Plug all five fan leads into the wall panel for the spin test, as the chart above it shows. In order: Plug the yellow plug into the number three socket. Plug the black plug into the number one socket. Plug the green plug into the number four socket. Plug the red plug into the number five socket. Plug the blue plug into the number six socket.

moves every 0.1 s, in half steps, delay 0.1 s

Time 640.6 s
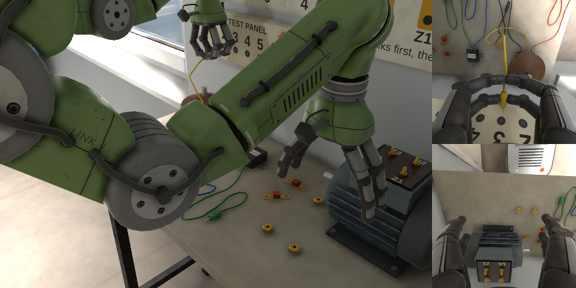C531 R542597371500600500430500571126t518426647i518574647m482574647r482426647e481562333 L497590498506600493433509574000t519506630i518495630m482489629r482511629e445547445

hold
hold
hold
hold
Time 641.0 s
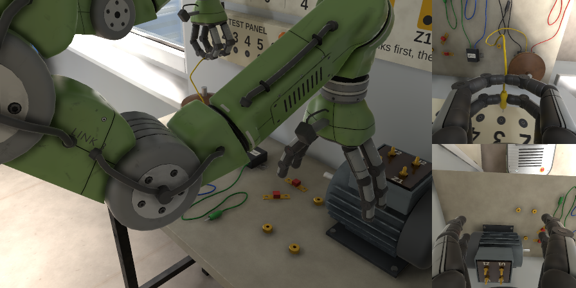C531 R542597371500600500430500571126t518426647i518574647m482574647r482426647e481562333 L497590498506600493433509574000t519506630i518495630m482489629r482511629e445547445

L511500506500500502500
L524500515499498504500
L527500516
L518502512
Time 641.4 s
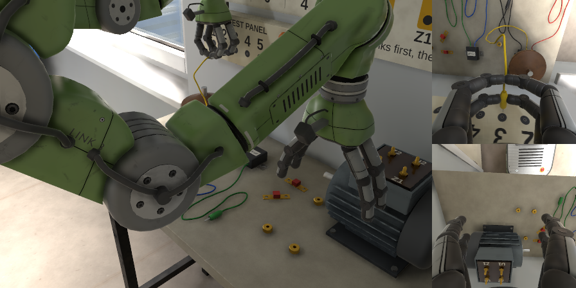C531 R542597371500600500430500571126t518426647i518574647m482574647r482426647e481562333 L500590500504600492432508573000t519506630i518495630m482489629r482511629e448545447

L509502507
L505500505
L505502503
L505500505
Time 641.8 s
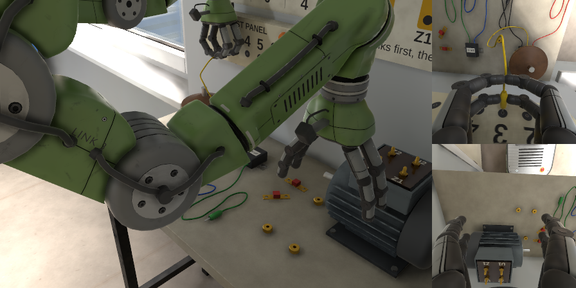C531 R542597371500600500430500571126t518426647i518574647m482574647r482426647e481562333 L503591502504600492432508573000t519506630i518495630m482489629r482511629e450543450

L505500505
L505498503
hold
hold
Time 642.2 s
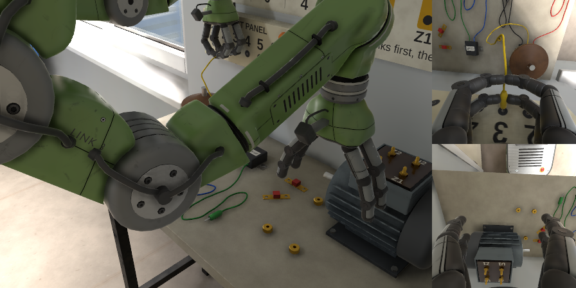C531 R542597371500600500430500571126t518426647i518574647m482574647r482426647e481562333 L504591503504600492432508573000t519506630i518495630m482489629r482511629e451542451

hold
hold
L503498504t500485488i500523481m500522485r500478485
L507498505t500484488i500524480m500523484r500477484
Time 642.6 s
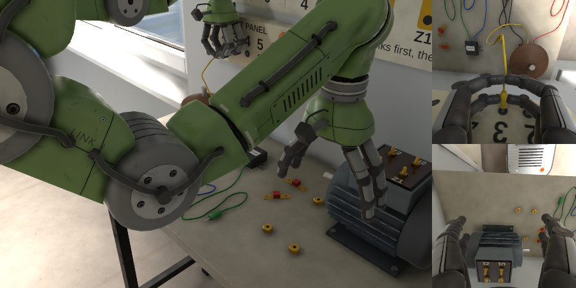C531 R542597371500600500430500571126t518426647i518574647m482574647r482426647e481562333 L504591503504600492432508573000t519506630i518495630m482489629r482511629e451542451

L509498507i500525480
L509498507r500477484
L509498509m500523484
L512496510t500483487
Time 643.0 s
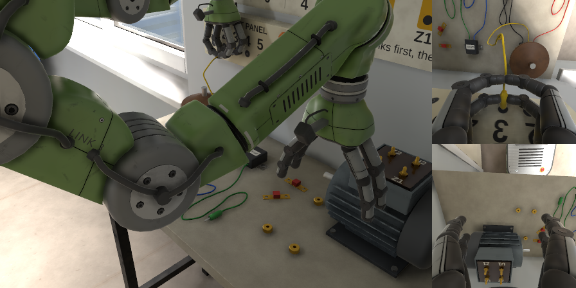C531 R542597371500600500430500571126t518426647i518574647m482574647r482426647e481562333 L505592504504600492432509573000t519506630i518495630m482489629r482511629e452541452

L512496510
L509498509
hold
hold
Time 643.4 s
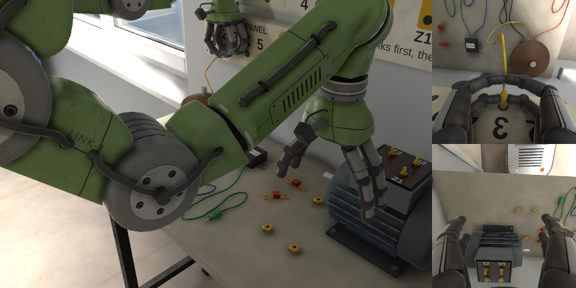C531 R542597371500600500430500571126t518426647i518574647m482574647r482426647e481562333 L506591505504600492432509573000t519506630i518495630m482489628r482511629e453540453

hold
hold
hold
hold
L503498504t500486489i500522482m500521487r500479486
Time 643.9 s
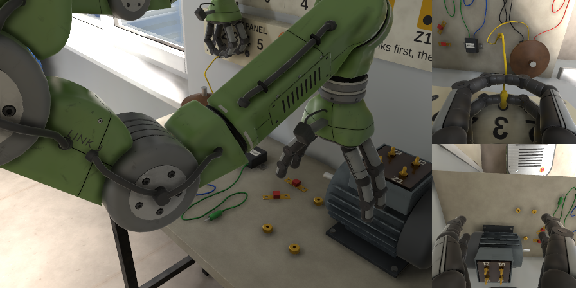C531 R542597371500600500430500571126t518426647i518574647m482574647r482426647e481562333 L506591505504600492432509573000t519506630i518495630m482489628r482511629e453540453

L500498500t500496495i500509492m500510494r500489494
Lt500508500i500492499m500497501r500503501
L500496500t500512501i500485501m500492502r500508502
L495492497t500513501i500484501m500491502r500509502
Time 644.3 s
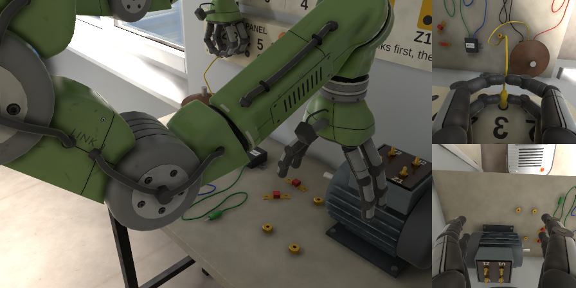C531 R542597371500600500430500571126t518426647i518574647m482574647r482426647e481562333 L506591505505600493432508573002t518510629i518493629m482487629r482513629e453540452

L488488490t500507500i500490501
L472480478t500502500i500497500m500497500r500503500
L456478464500506500500m500500501r500499500
L441486456500532500500m500501500r500499500
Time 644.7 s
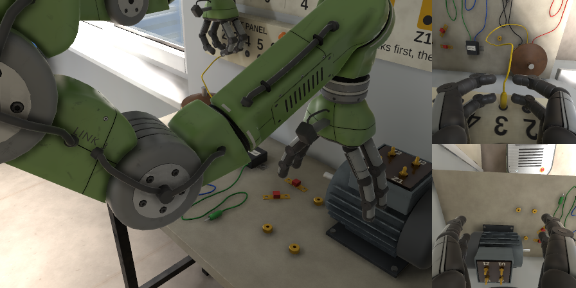C531 R542597371500600500430500571126t518426647i518574647m482574647r482426647e481562333 L503588503505600493433508574024t519520630i518480630m482480631r482520631e451542450

L433496453500562502500
L431506454500582502500
L437514457500592502500
L444520462500596502500
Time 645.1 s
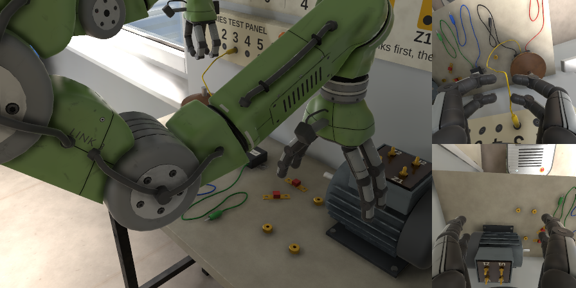C531 R542597371500600500430500571126t518426647i518574647m482574647r482426647e481562333 L489588493502600493473507596023t519519631i518481630m482481631r482519631e442545441

L448524465500596502500
L455528466502596502500
L461530467502596502500
L467532468502594500500
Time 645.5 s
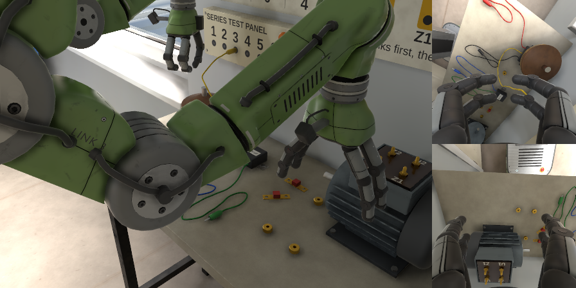C531 R542597371500600500430500571126t518426647i518574647m482574647r482426647e481562333 L479594486497600496541505591023t519519631i518481630m482481631r482519631e433546431

L469536468502594500500e470506460
L473540470502594500500e470508462
Re500502500 L480542471502594500500e472510464
L482548470500594498500
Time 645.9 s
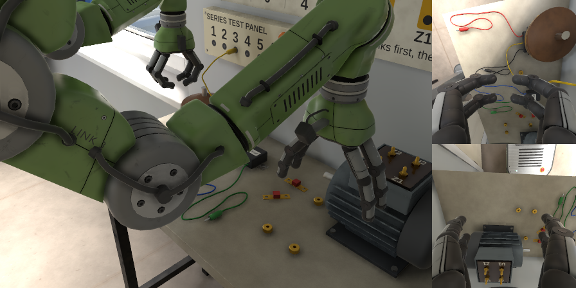C531 R542597371500600500430500571126t518426647i518574647m482574647r482426647e481561333 L473602480495600500590504543023t519519631i518481630m482481631r482519631e427548423

L485550470500594498500
L487554469500594498500
L489558469499594496500
L491562469499594496500
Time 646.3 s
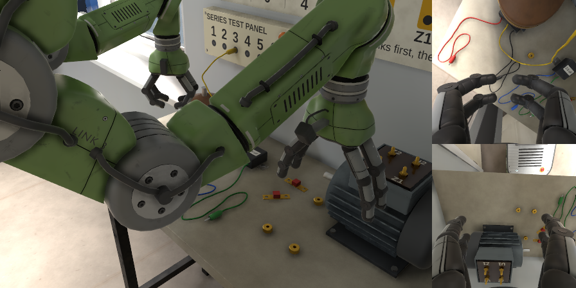C531 R542597371500600500430500571126t518426647i518574647m482574647r482426647e481562333 L470613474497600502597503475023t519519631i518481630m482481631r482519631e421551415

L494566471500592498500
L494572473500590498500
L496574474498586498500
L497568480498572498500
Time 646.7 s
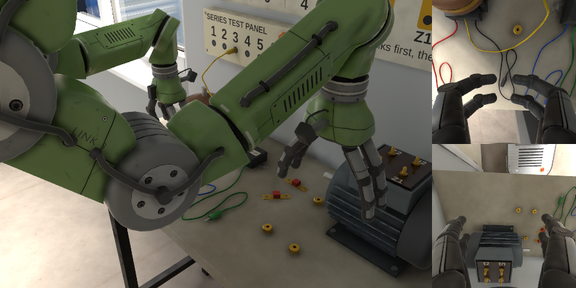C531 R542597371500600500430500571126t518426647i518574647m482574647r482426647e481562333 L469628468500600502560501420023t519519631i518481630m482481631r482519631e417555411

L498556486500556498500
L497542490500532498500
L497526496
hold
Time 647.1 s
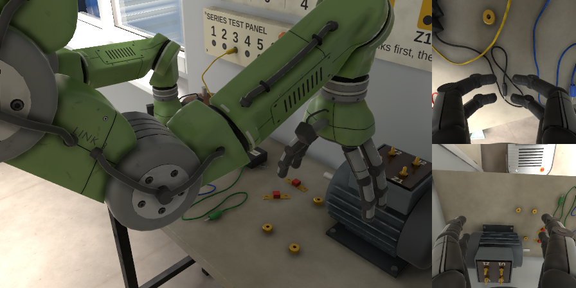C531 R542597371500600500430500571126t518426647i518574647m482574647r482426647e481562333 L469639465501600500529500404023t519519631i518481630m482481631r482519631e417558410

L498502498
hold
hold
L489514496501498496500t500501500i500499500m500499500r500501500
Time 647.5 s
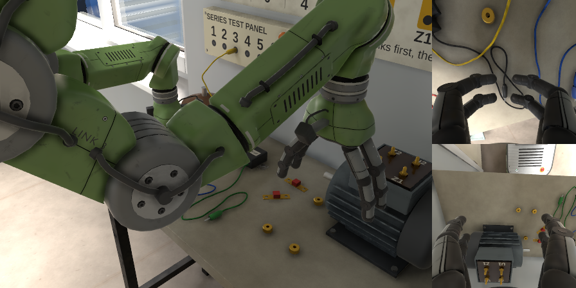C531 R542597371500600500430500571126t518426647i518574647m482574647r482426647e481562333 L469640465501600500530500404023t519519631i518481630m482481631r482519631e417559410

L481530493503498492500
L483538494
L492534497
L498526498
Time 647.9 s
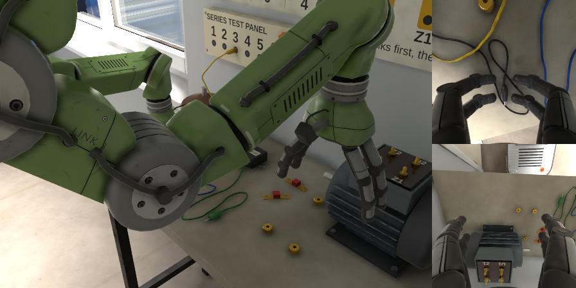C531 R542597371500600500430500571126t518426647i518574647m482574647r482426647e481562333 L467646464505600501531500405024t519520631i518480630m482480631r482520631e415561408

L500518498
L500508500
hold
L498502498
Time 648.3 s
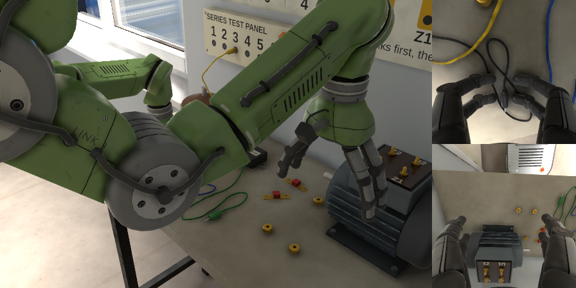C531 R542597371500600500430500571126t518426647i518574647m482574647r482426647e481562333 L467649464505600502530500405024t519520631i518480630m482480630r482520630e415562409

Li500499501
Lt500497500i500502501m500502501r500498501
L499502496t500495500i500504500m500505500r500495500
L499504494t500495500i500505500
Lt500496500i500505500m500505500r500495500
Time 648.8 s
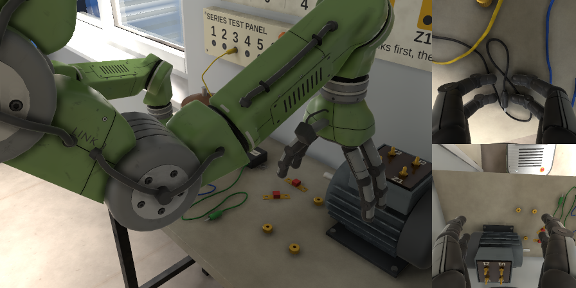C531 R542597371500600500430500571126t518426647i518574647m482574647r482426647e481562333 L467649464505600502531500405020t519517631i518481631m482483630r482517630e415562409

Lt500497500i500501500m500505500r500495500
Lt500497500m500505500
Lt500497500m500505500r500495500
Lt500497500m500501500r500501500
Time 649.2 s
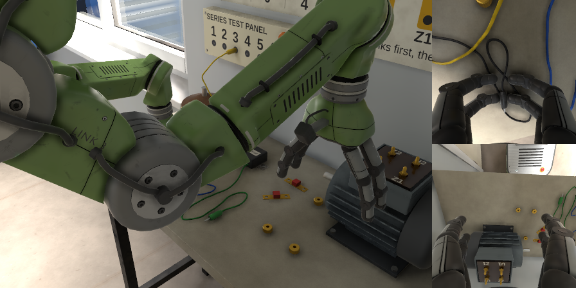C531 R542597371500600500430500571126t518426647i518574647m482574647r482426647e481562333 L467649464505600502531501405015t519513631i518482630m482486631r482513630e415562409

Lt500497500i500499500r500501500
Lt500497500
Lt500497500
Lt500496500
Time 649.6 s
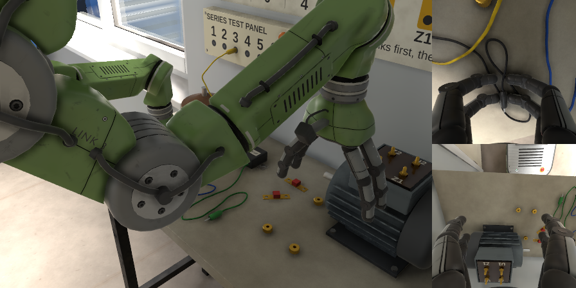C531 R542597371500600500430500571126t518426647i518574647m482574647r482426647e481562333 L467649464505600502530500405011t519509631i518482630m482486630r482514630e415562409

Lm500500501
Lt500497500
Lt500497500
Lt500497500
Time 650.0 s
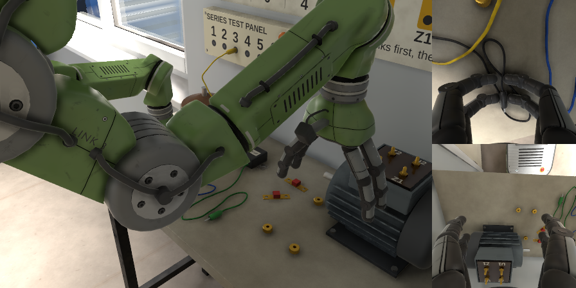C531 R542597371500600500430500571126t518426647i518574647m482574647r482426647e481562333 L467649464505600502530500405008t519505631i518482630m482486630r482514630e415562409

Lt500497500
Lt500496500
Lt500499498i500504499m500505498r500496498
Lt500494495i500512495m500513494r500488494
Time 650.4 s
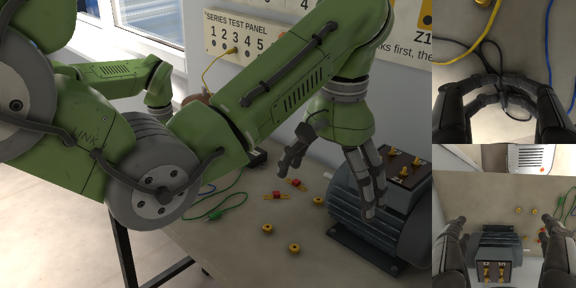C531 R542597371500600500430500571126t518426647i518574647m482574647r482426647e481562333 L467649464505600502530500405004t519502631i518482630m482486630r482514630e415562409

Lt500490491i500519490m500520489r500481489
Lt500490492i500518490m500520488r500481489
hold
Lt500490492m500520488
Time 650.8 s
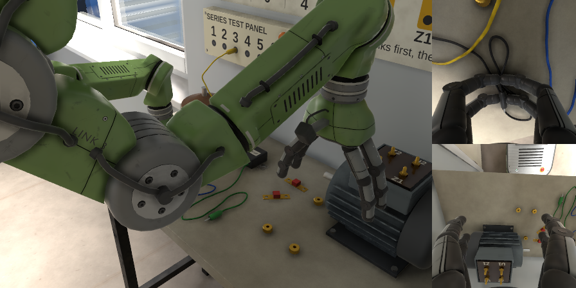C531 R542597371500600500430500571126t518426647i518574647m482574647r482426647e481562333 L467649464505600502530500405000t519500629i518487628m482487630r482510628e415562409

hold
L497500496i500516490
L497490496r500482489
L497476496
L500458500
L498452498
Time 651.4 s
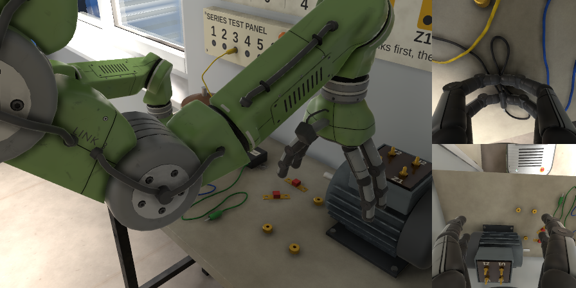C531 R542597371500600500430500571126t518426647i518574647m482574647r482426647e481562333 L467647464505600502530500405000t519500629i518487629m482488630r482510628e415562408

L498466500
hold
L500498500
hold
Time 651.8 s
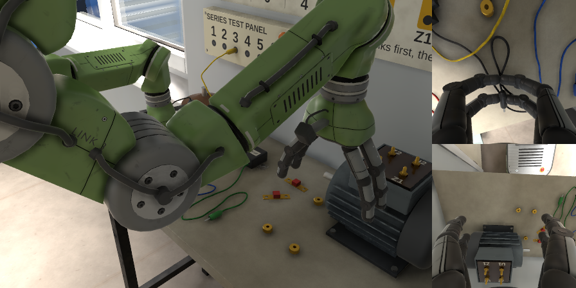C531 R542597371500600500430500571126t518426647i518574647m482574647r482426647e481562333 L467641464505600502530500405000t519500629i518487629m482488630r482510628e414560407

hold
hold
hold
hold
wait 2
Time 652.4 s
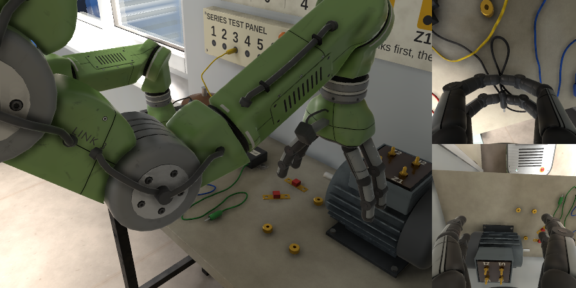C531 R542597371500600500430500571126t518426647i518574647m482574647r482426647e481562333 L467641464505600502530500405000t519500629i518487629m482488630r482510628e414560407

hold
hold
hold
hold
hold
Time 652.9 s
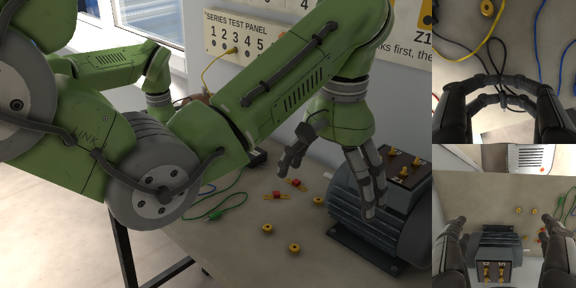C531 R542597371500600500430500571126t518426647i518574647m482574647r482426647e481562333 L467641464505600502530500405000t519500629i518487628m482488630r482510628e414560407

hold
hold
hold
hold
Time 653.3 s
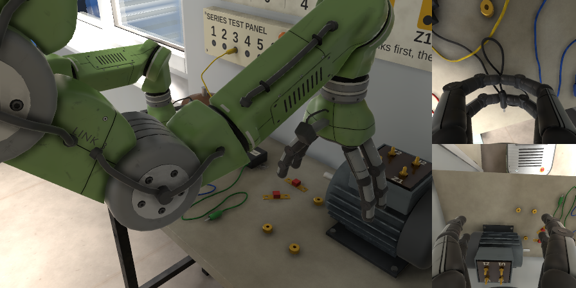C531 R542597371500600500430500571126t518426647i518574647m482574647r482426647e481562333 L467641464505600502530500405000t519500629i518487629m482488630r482510628e414560407

hold
hold
hold
hold
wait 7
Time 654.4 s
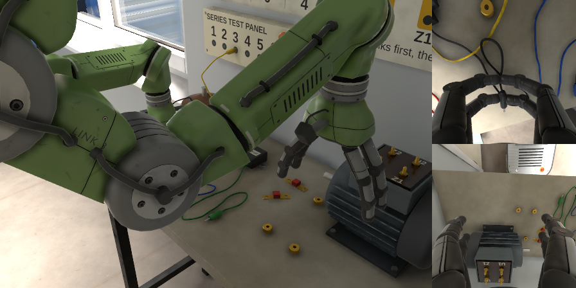C531 R542597371500600500430500571126t518426647i518574647m482574647r482426647e481562333 L467641464505600502530500405000t519500629i518487628m482488630r482510628e414560407

hold
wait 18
L500488500
L500474502500496500500
L501454508500480500500
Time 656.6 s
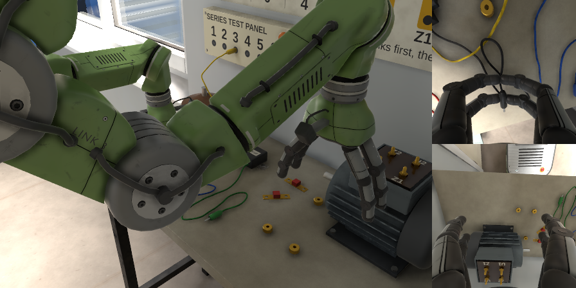C531 R542597371500600500430500571126t518426647i518574647m482574647r482426647e481562333 L467640464505600502530500405000t519500629i518487628m482488630r482510628e414559407

L502438516500460502500
L502426528500436502500
L501424536500416502500
L500428542501406504500
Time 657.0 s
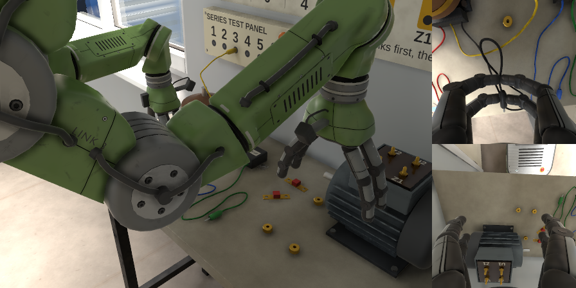C531 R542597371500600500430500571126t518426647i518574647m482574647r482426647e481562333 L468628468504600503556501417000t519500629i518487628m482488630r482510628e414557408

L498436545499404504500
L497440547499404504500
L497446547499404504500
L499452547499404504500
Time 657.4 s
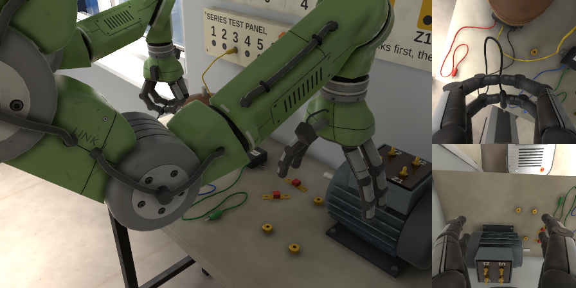C531 R542597371500600500430500571126t518426647i518574647m482574647r482426647e481562333 L467614477499600504596502473000t519500629i518487628m482488630r482510628e419554415

L498456545499404504500
L500460544498404502500
L502464544498404502500
L504466544498404502500
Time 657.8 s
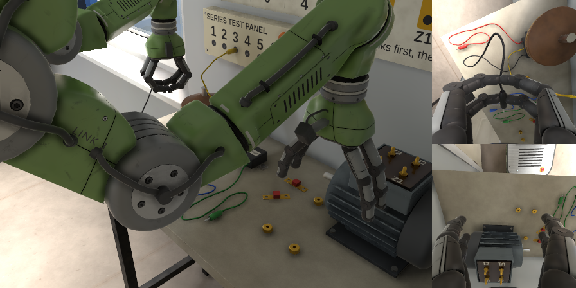C531 R542597371500600500430500571126t518426647i518574647m482574647r482426647e481562333 L467605487495600500591504542000t519500629i518487628m482488630r482510628e425551425

L508466543498404500500
L512470543498404498500
Re502502500 L517472544498404500500e522478551
L523474547498404500500e524478551
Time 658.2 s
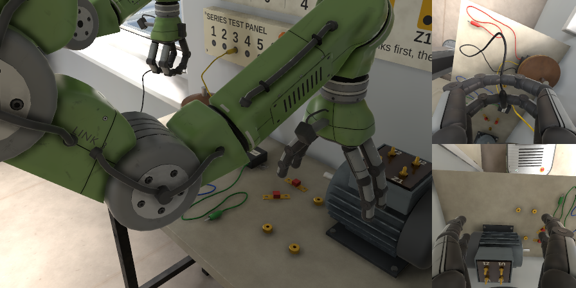C531 R542597371500600500430500571126t518426647i518574647m482574647r482426647e481562333 L469598497497600495541506591000t519500629i518487628m482488630r482510628e430548435

L529474548500404498500
L536478551499406496500
L542478552499414496500
L541484548500436498500
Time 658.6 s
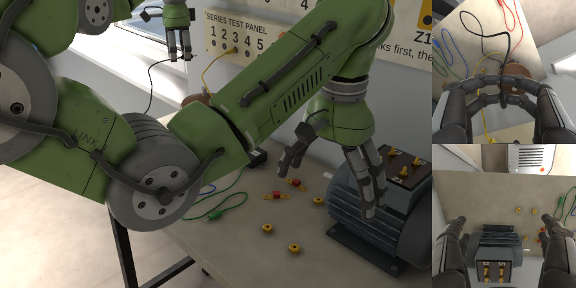C531 R542597371500600500430500571126t518426647i518574647m482574647r482426647e481562333 L476593507502600492472508596000t519500629i518487628m482488630r482510628e435544447

L541486543502462498500
L531490530502482498500
L521494517
L509496505
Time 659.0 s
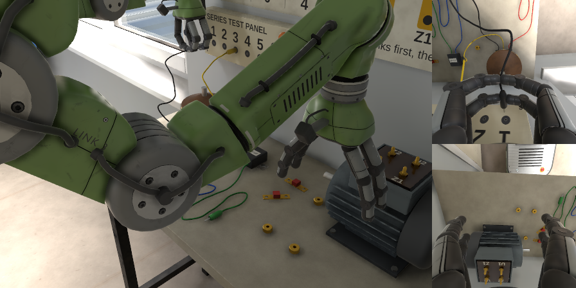C531 R542597371500600500430500571126t518426647i518574647m482574647r482426647e481562333 L484591517505600492442509581000t519500629i518487628m482488630r482510628e441540456

hold
hold
hold
hold
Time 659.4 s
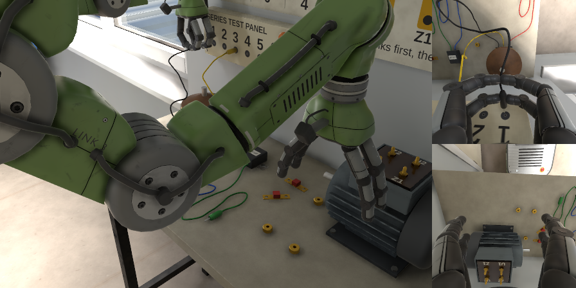C531 R542597371500600500430500571126t518426647i518574647m482574647r482426647e481562333 L485590518506600493442509581000t519500629i518487628m482488630r482510628e442539457

hold
hold
hold
hold
